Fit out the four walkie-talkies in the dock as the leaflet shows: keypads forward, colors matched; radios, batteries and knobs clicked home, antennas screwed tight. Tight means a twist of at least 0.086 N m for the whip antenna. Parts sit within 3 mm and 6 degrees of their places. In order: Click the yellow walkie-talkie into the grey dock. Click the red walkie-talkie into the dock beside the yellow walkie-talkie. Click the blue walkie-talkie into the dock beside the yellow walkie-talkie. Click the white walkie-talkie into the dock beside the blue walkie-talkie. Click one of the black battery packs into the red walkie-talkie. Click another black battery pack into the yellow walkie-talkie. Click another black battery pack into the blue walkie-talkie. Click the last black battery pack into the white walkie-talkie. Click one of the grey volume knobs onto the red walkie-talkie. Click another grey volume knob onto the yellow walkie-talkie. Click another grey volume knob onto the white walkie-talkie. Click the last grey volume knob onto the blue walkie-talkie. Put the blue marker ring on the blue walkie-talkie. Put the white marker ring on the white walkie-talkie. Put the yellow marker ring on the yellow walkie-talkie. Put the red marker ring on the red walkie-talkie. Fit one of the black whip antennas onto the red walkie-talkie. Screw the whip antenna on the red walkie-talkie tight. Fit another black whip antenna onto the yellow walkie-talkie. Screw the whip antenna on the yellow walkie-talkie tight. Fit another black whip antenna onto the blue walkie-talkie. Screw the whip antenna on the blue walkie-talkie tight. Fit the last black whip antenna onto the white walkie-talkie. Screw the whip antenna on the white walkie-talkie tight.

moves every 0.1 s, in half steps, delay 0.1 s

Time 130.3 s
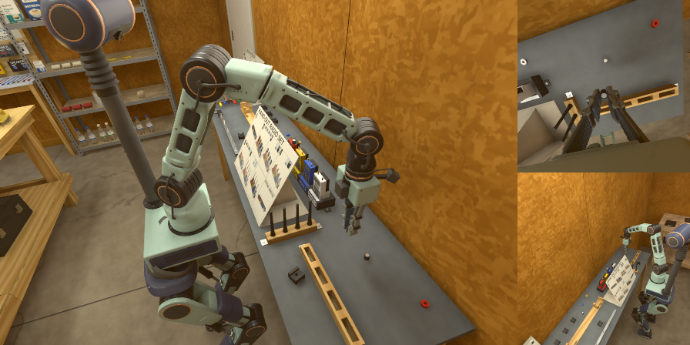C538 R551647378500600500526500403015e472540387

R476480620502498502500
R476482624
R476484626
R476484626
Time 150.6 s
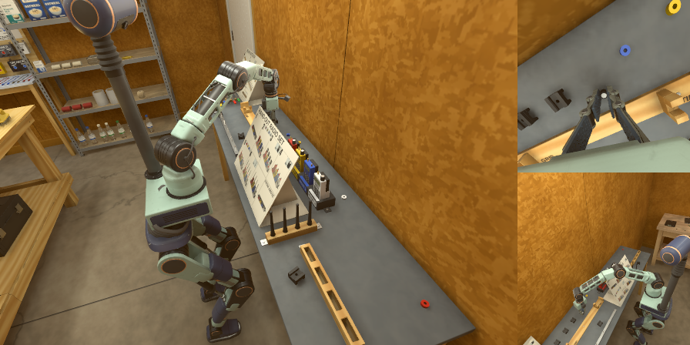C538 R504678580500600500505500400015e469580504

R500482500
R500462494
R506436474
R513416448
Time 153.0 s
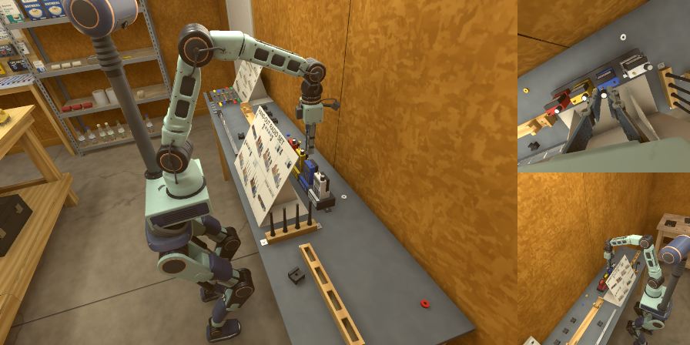C538 R537639459499600501509501400015e456538442

R506514476498500500500
hold
hold
hold
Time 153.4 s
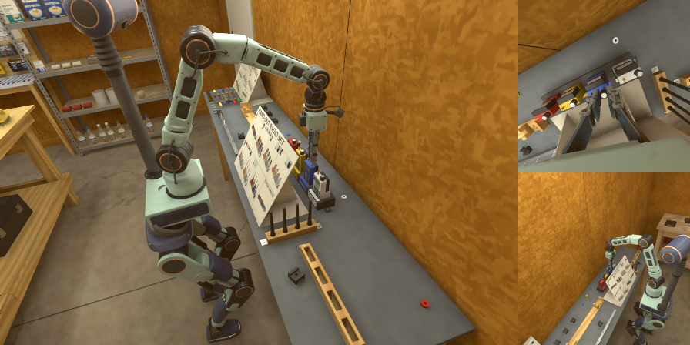C538 R538641455499600500509500400015e458539440

R500508500
R500516498500500498500
R500518498
R500514500
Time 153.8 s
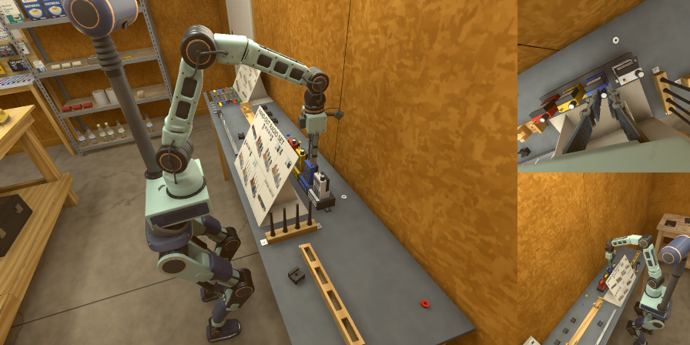C538 R538644455500600500510500400015e458539440

R500516500
R500518500
R500516500
R500512500
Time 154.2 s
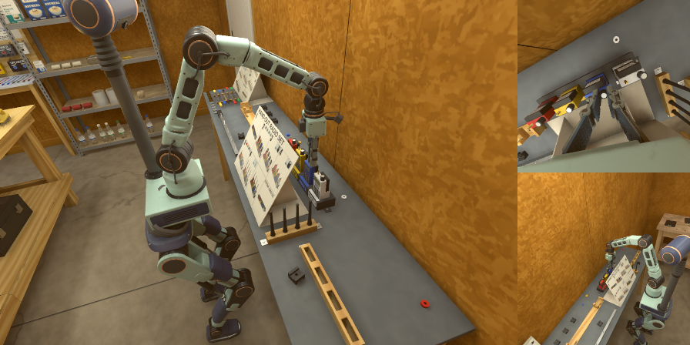C538 R538647455500600500509500400015e459540440

R500514500
R500520500e506504492
R500524500
R500526500
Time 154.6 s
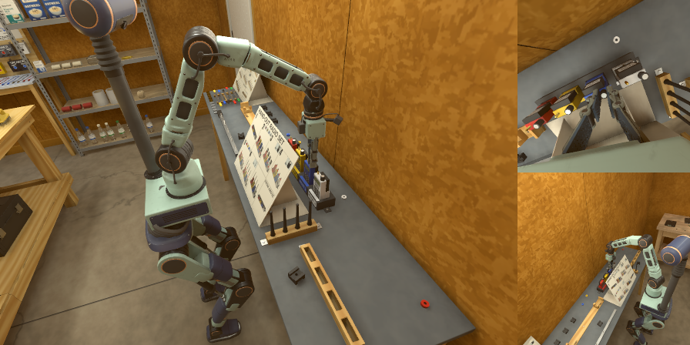C538 R538648455501600500509500400015e460540440

hold
hold
hold
R500508500
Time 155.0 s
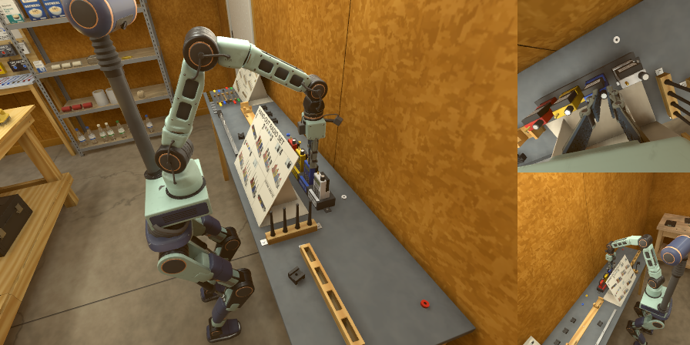C538 R538649455501600500509500400015e460540439

R500496500
R500494500
hold
hold
R500494500500500500510
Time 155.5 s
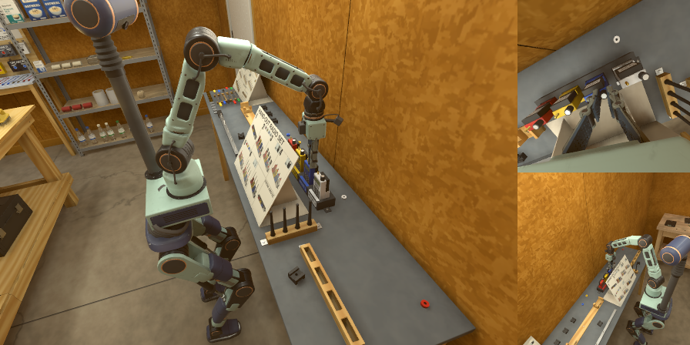C538 R538649455500600500509500400015e460540439

hold
hold
hold
R500492500
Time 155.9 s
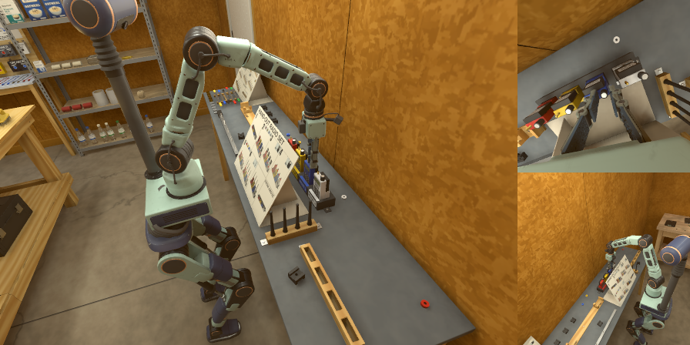C538 R538648455500600500509500400025e459540439

R498474500
R496456512500502500500
R496444534500506500500
R493448568500510500500
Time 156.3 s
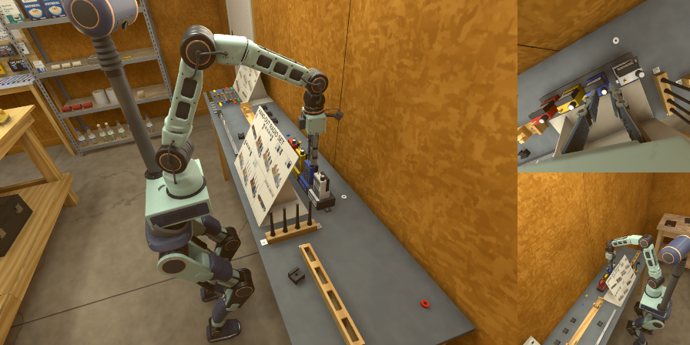C538 R538642455500600500509500400025e457539440

R487462604500516500500
R485482624500520500504
R484498634500520500500
R484510634502520500506
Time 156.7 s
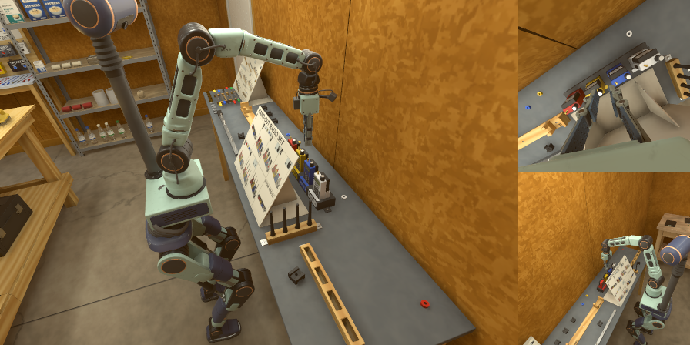C538 R535634475500600500498500400025e456538446

R485516632502522500500
R485520630502522500500
R484526634502522500500
R483532632502520500504
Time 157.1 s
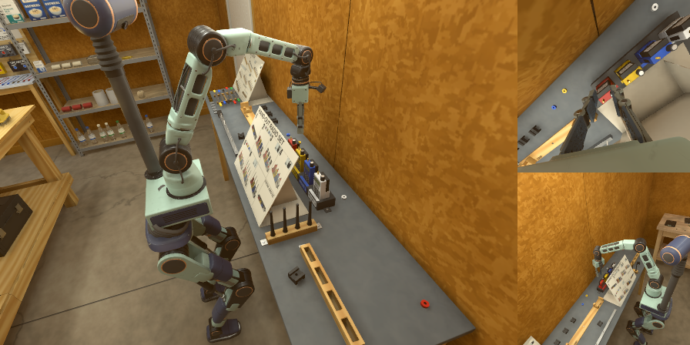C538 R532637504500600500482500402031e461542456

R485536628502520500500
R485542626502520500500
R483548626502520498500
R485554622502520498500
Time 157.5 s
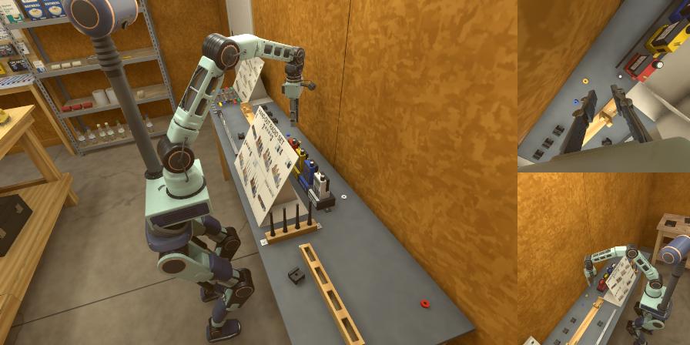C538 R528645532499600500467499406035e468552472

R487560616502518500500
R489574608502516500503
R489586596502514498500
R493582570502512498500e513568550
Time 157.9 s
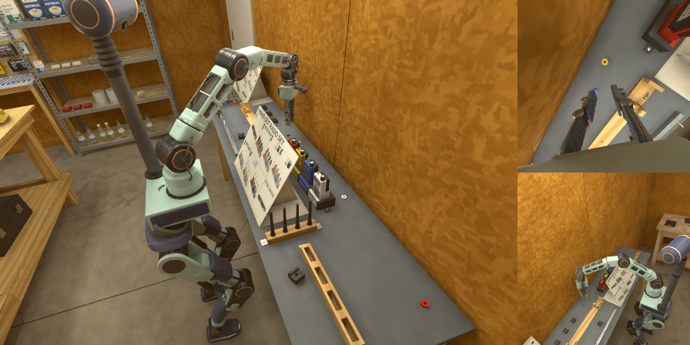C538 R524658558499600499454499411036e472567491

R496568538e512546526
R502542512
R502518502
hold
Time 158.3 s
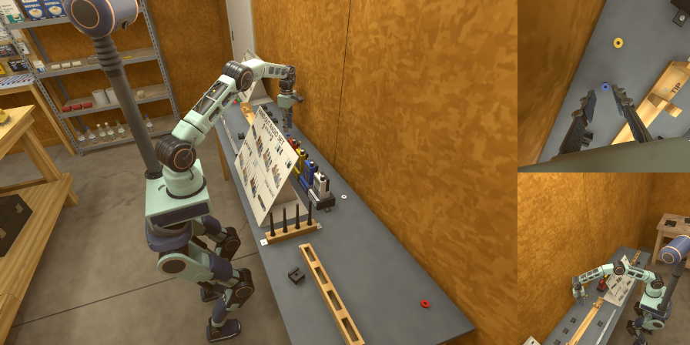C538 R523672568499600499449499414038e474579498

hold
hold
hold
R500510496
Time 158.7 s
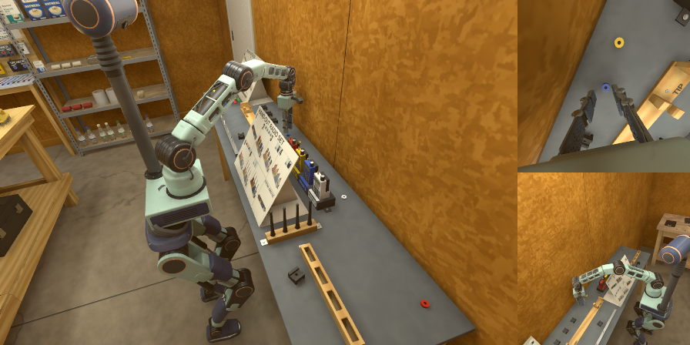C538 R523673568499600500449500414038e474579498

R500518490500500498500
R502524490
R502522496
R500518498
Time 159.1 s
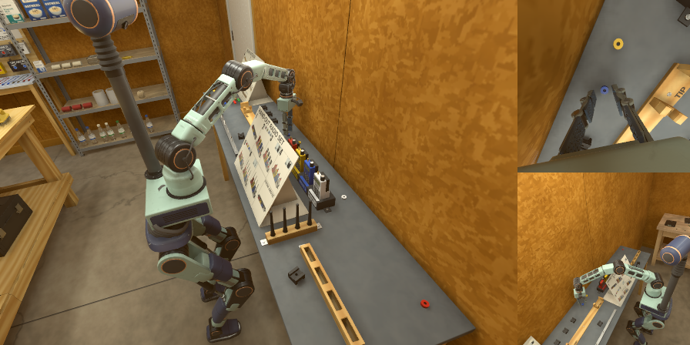C538 R523676566500600500449500414038e475578498

R500510500500500500462
R500504500
hold
hold
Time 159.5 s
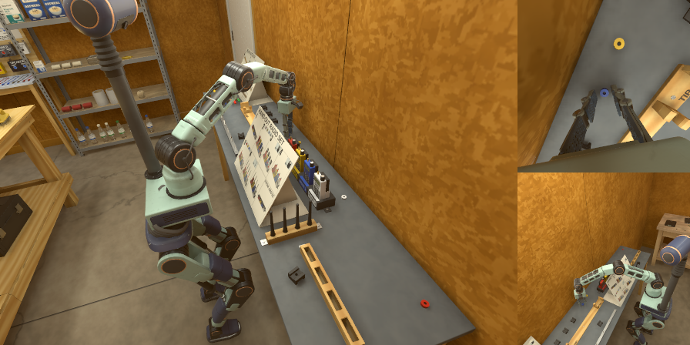C538 R523679566500600500449500414029e475579498

hold
hold
R500496500
R500480498
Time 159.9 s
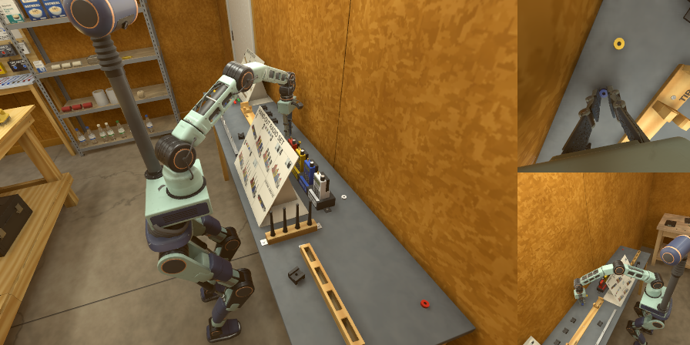C538 R523679566500600500449500414017e475579498

R500460494
R504432474500502500500
R505412448
R509408420500502502500
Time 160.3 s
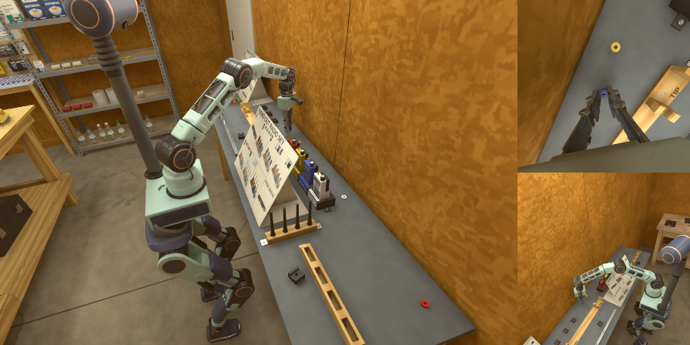C538 R524670564501600500449501414017e474574495

R511416404500502502500
R513426392498504502500
R511432386
R513438382498502502500
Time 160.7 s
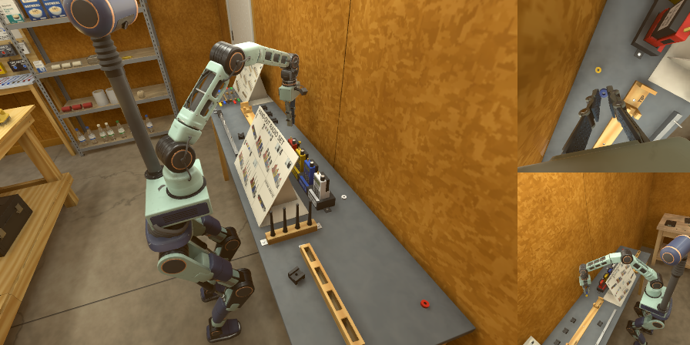C538 R526652544501600501447501415017e469557480

R515444380498502502500
R515452378498504502500
R513460376498504502500
R513468372498504502500
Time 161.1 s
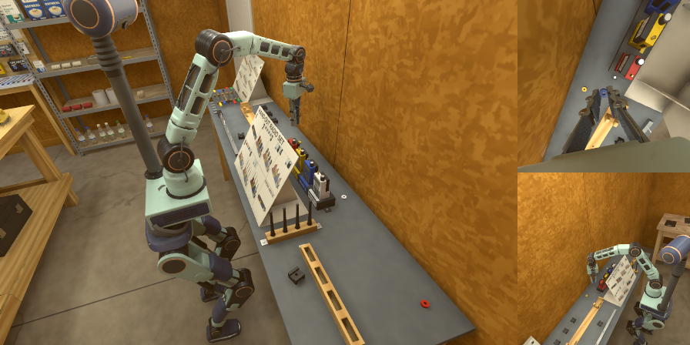C538 R529638515500600501445501416017e460543461

R515476370e477476442
R515490370498502502500
R515504370498504502500
R515520376
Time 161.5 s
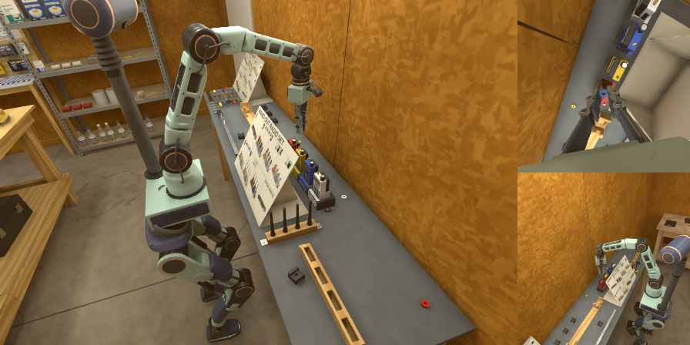C538 R532634491500600501444501417017e456539452

R515530386500504500500
R509532412
R505524442
R502512476498500500500
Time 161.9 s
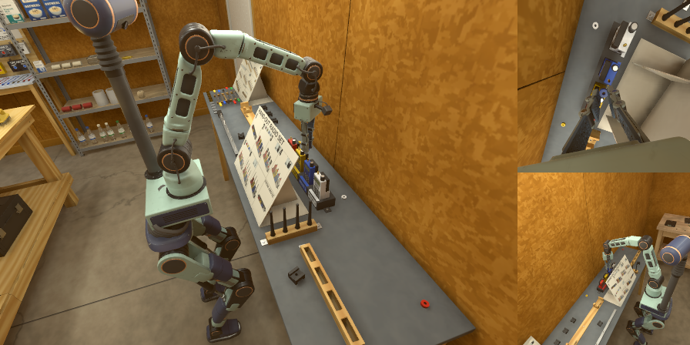C538 R535639466499600502442501419017e455538445

R502504492
hold
hold
R498508500
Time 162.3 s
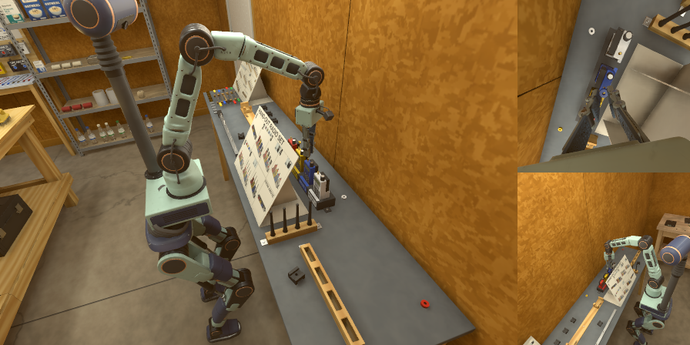C538 R536641463499600501442500419017e456538445

R498514498498500498500
R498516498
R500514500
R500516500
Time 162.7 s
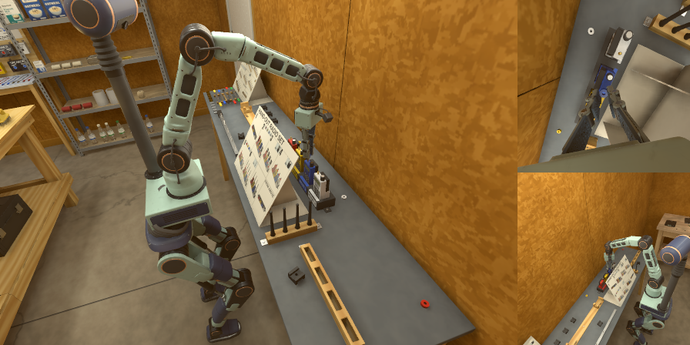C538 R535643463500600500442500419017e456538445

R500518500
R500520500
R500520500
R500514500
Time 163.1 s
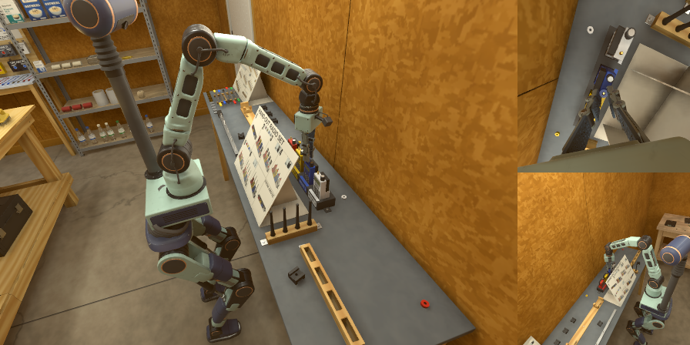C538 R535647463500600500442500419017e457539445

hold
hold
R500504500500500500510
hold
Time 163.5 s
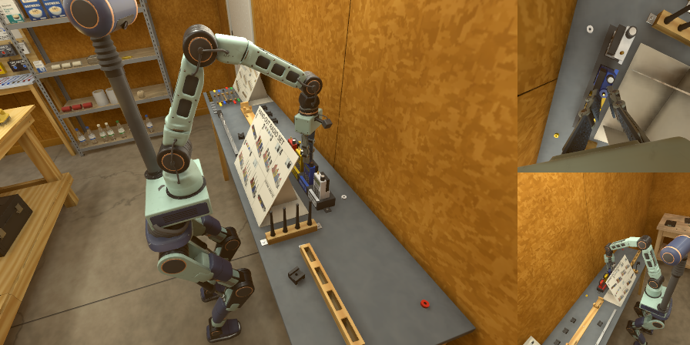C538 R535649463500600500442500419017e458539445

hold
hold
R500492502
R500474502
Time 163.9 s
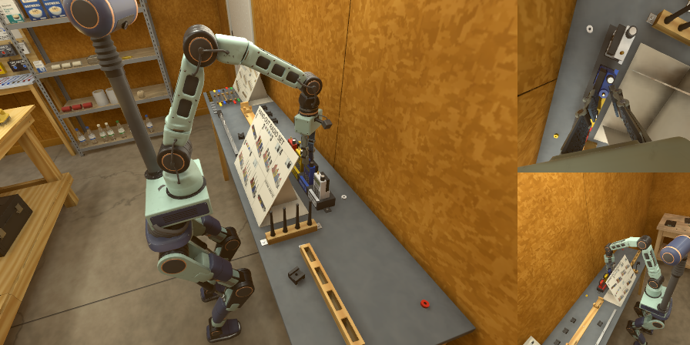C538 R535649463500600500442500419027e458539445

R510454494500498500500
R526436482500494500500
R550442465500488498505
R575468447498480498500
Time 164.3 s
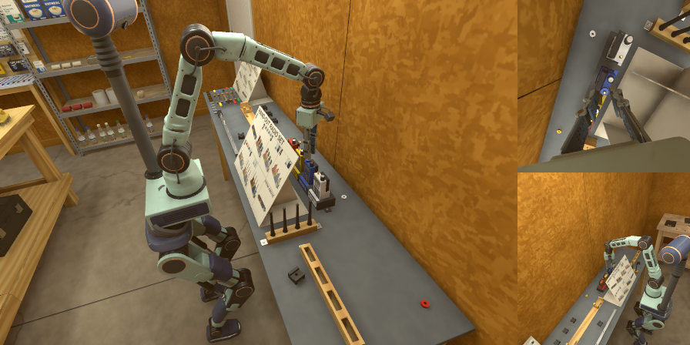C538 R538640461501600500443500418027e456538445

R593506435496476496509
R595540433498476496500
R583570441498478496500
R565594453498484496500
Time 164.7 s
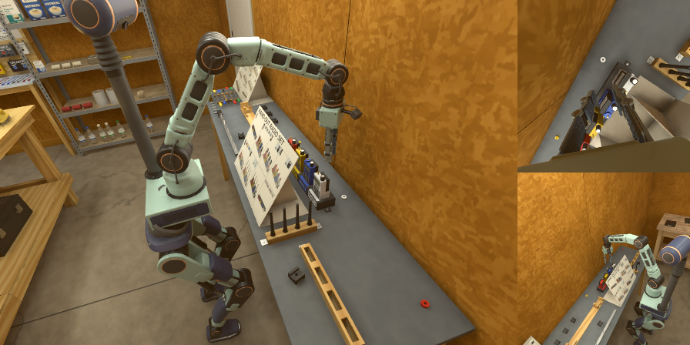C538 R556639449503600499457500410038e469545441

R548612467498488496500
R530622478498492496500e550546483
R514608488
R504576496
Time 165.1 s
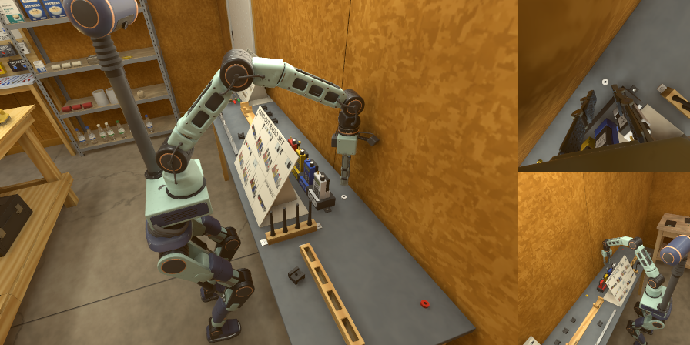C538 R567665441504600498466500406038e484558437

R500544500
R500518502
hold
R500500500
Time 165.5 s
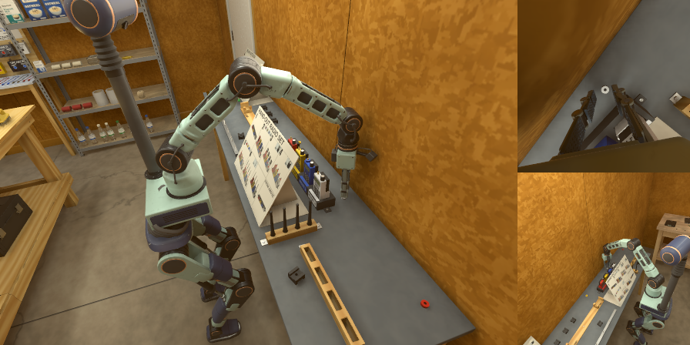C538 R567673441505600498466500406038e486560437

hold
hold
R500510498500498500500
R498520498
R498524498
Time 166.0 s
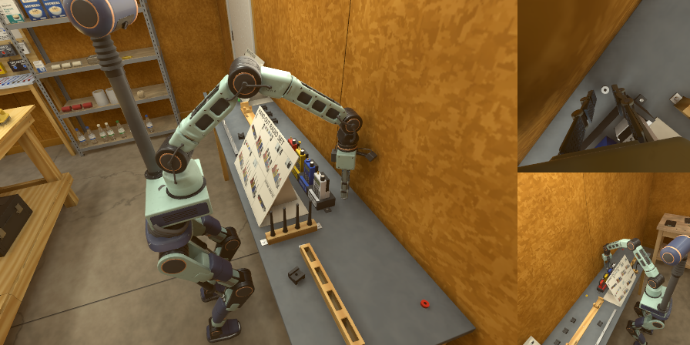C538 R567673440505600498467500406038e486560437

R498522498
R500516498
R500510500500500498462
R500504500
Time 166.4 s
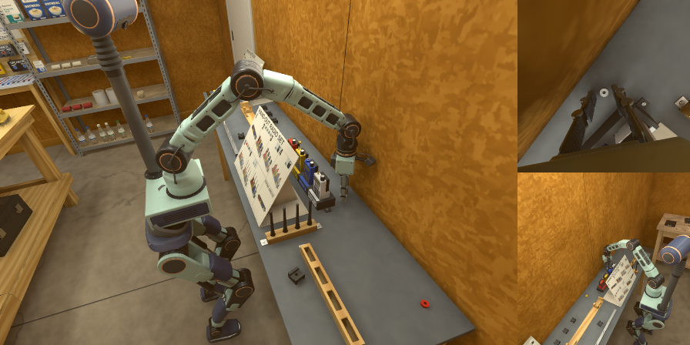C538 R567678440505600498467500406038e488562437

R500500500500500500500
R500500500
hold
hold
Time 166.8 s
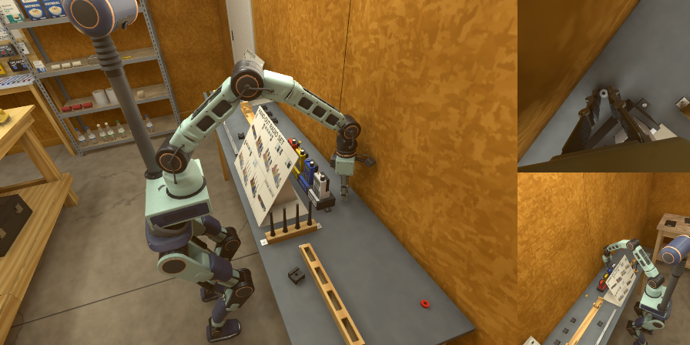C538 R567679440506600498467500406017e488562437

R500498500
R500482500
R500462500
R498428500
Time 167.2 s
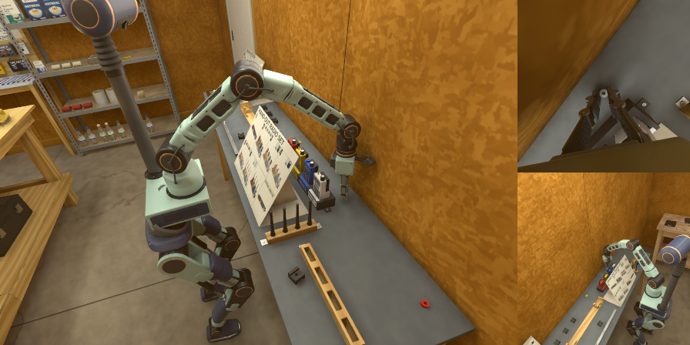C538 R567677440506600498467500406017e487561437

R494398500500502500500
R486380502500506502500
R476380502500510502500
R458390504500518502500
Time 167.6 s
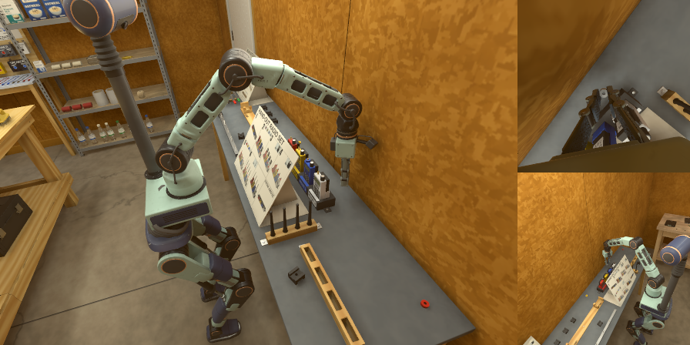C538 R565657440506600498465500406017e480554437

R438410507500526502500
R420450507500532502500
R412490507500534502500
R426512507502530502500
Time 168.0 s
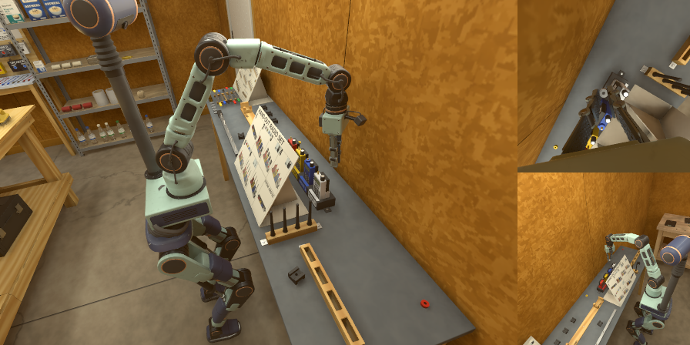C538 R553638441506600497449500414017e465543440

R452516505500520502500
R478512502500510504500
hold
hold
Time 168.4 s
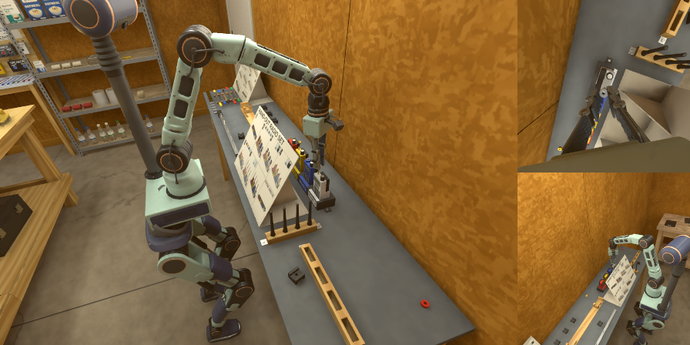C538 R542641442504600496436500423017e457538441

hold
R500508498500500498500
R500514496
R500516496
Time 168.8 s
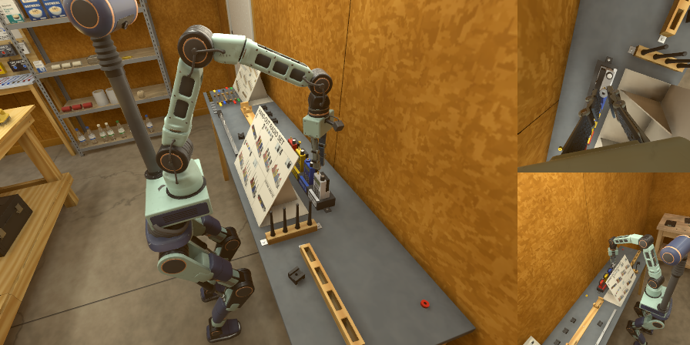C538 R542642442504600497436500423017e457538441

R500516498
R500516500
R500518502
R500520502
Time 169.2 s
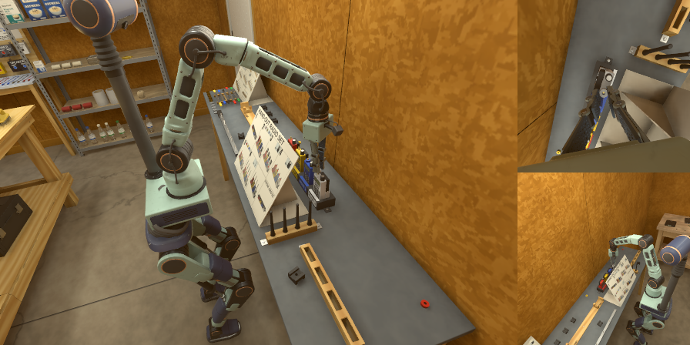C538 R542645442504600497436500423017e458539441

R500520500
R500514498
hold
hold
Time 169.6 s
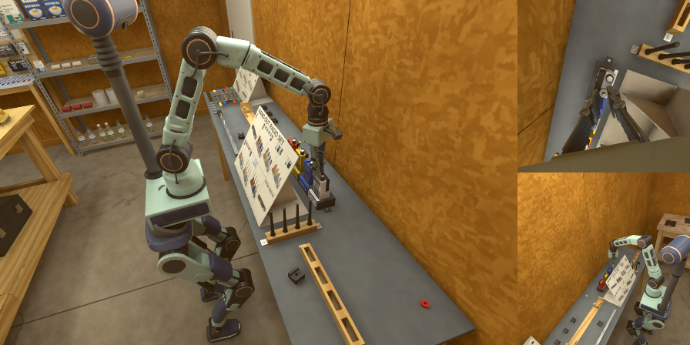C538 R542648442504600497436500423017e459540441

R500504500500500500510
hold
hold
hold
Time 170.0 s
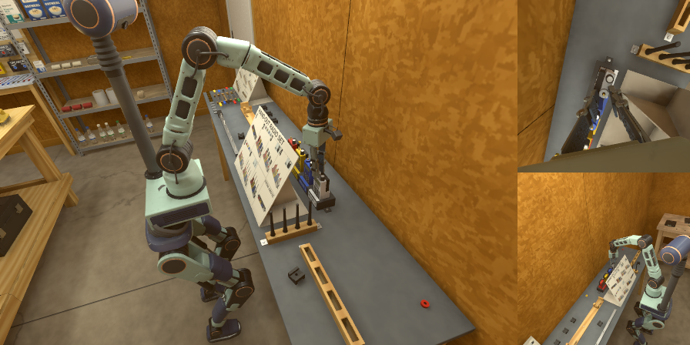C538 R542649442504600497436500423027e459540441

R500492500
R500474500
R498452512500498500500
R498432534500496500500
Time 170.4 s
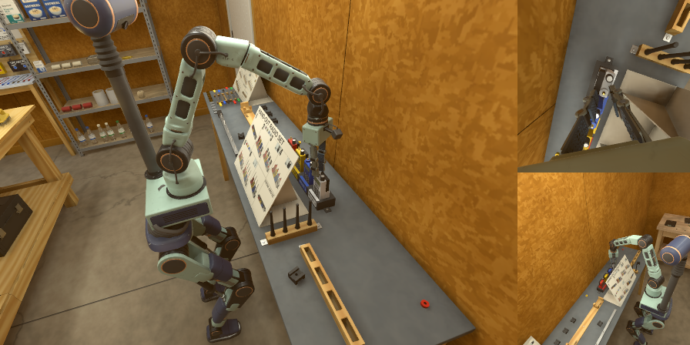C538 R541647442504600497436500423027e458539441

R497430566500494498500
R495444596500492498500
R493466614498488500503
R495484622498488500500
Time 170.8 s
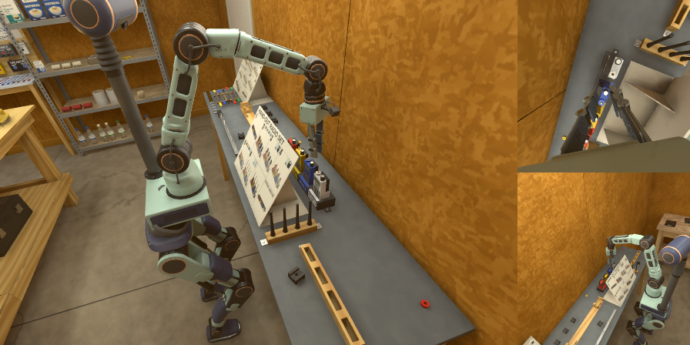C538 R541633455506600497440501420027e453537444

R495500626500488498505
R493510628500488498500
R491520626500488498500e526516534
R493528624500488498500
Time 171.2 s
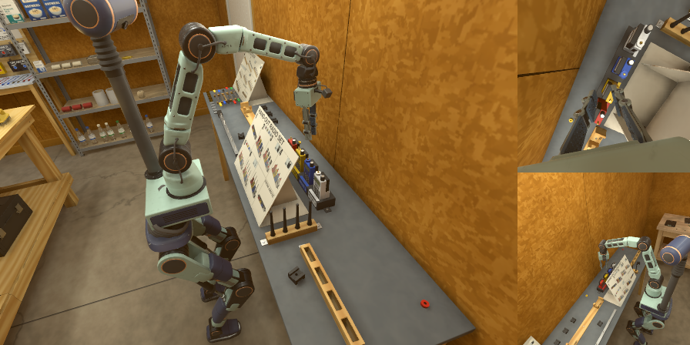C538 R539632482507600496447500415032e456539452

R493536620500488498504
R493542622500486498500
R493550616500488498500
R493558612500488498500
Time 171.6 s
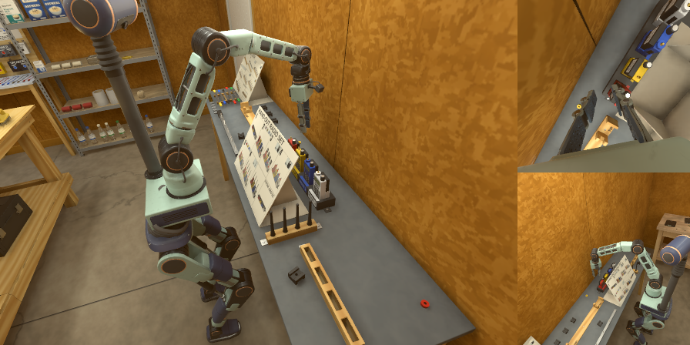C538 R537639509508600496455500411036e463544462

R495566606502490496500
R495574600502490496500
R495582590500490498500
R497592578500492498500
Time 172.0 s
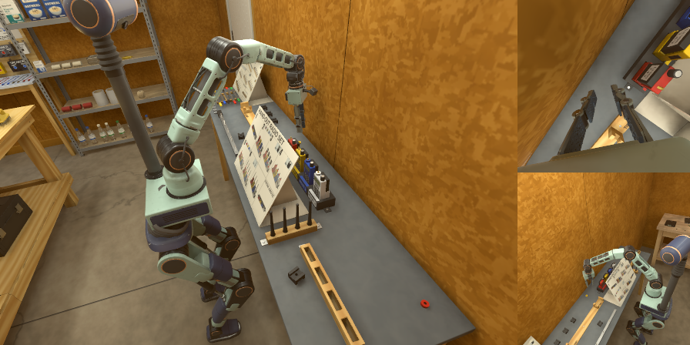C538 R536653532510599496462500407036e470555476

R497586558502494498500
R498564536502496498500
R500536516
R502514504
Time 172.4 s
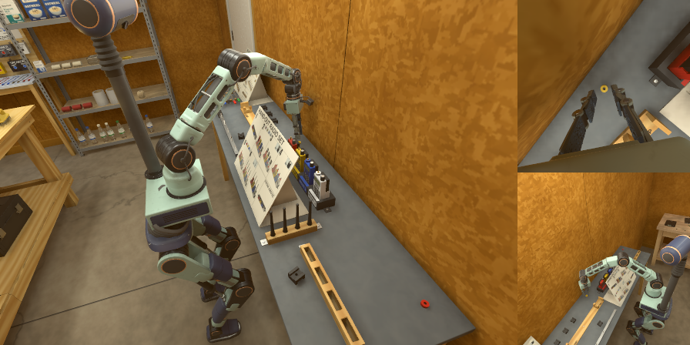C538 R535671545510599495466499406036e475566486

hold
hold
R500500500
R500504498502500502500
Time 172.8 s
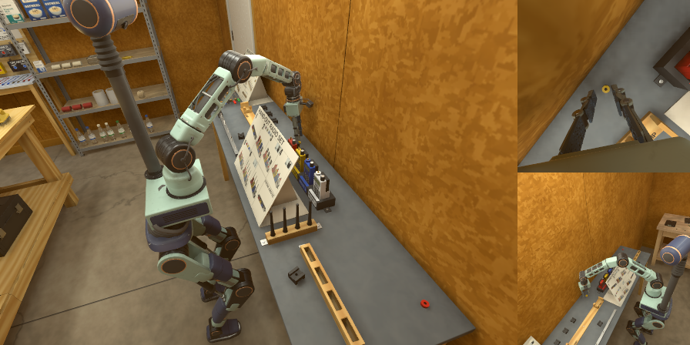C538 R535673546511599496467500406036e475567487

R500512494502500506500
R502520492504500508500
R502526494504500506500
R500522496502500504500
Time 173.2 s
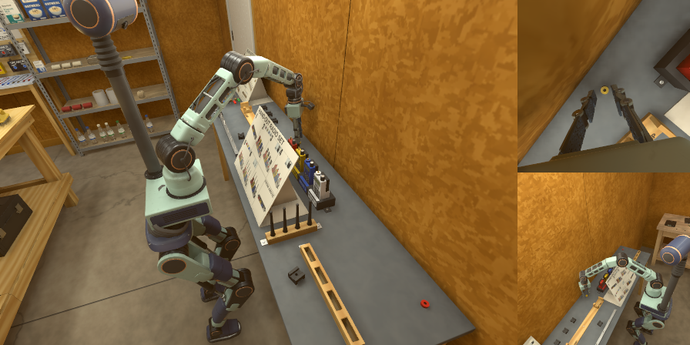C538 R535675545507600498467500406036e477568486

R500516498
R500506500500500500464
R500502500
hold
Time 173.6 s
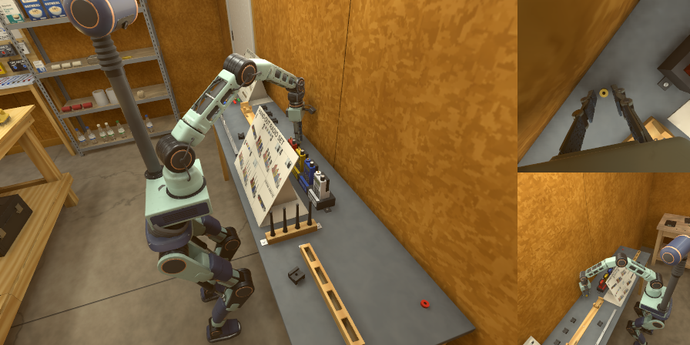C538 R535678544506600499467501406035e479570486

hold
hold
hold
R500492500
